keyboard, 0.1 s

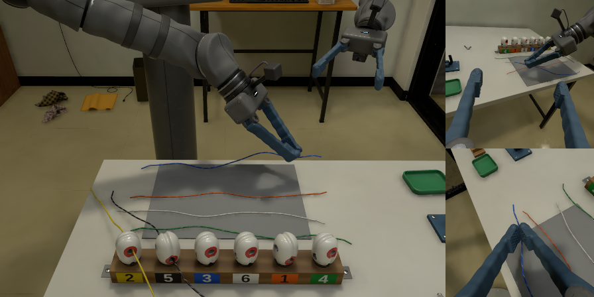R 137 447 625, 66 70 -27, -38 0 -93, 0. L 276 359 795, -46 27 -84, -88 0 48, 124. Camera 520, 0 57 82, 100 0 0

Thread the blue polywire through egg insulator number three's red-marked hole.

R> a19 r4 s9 e4
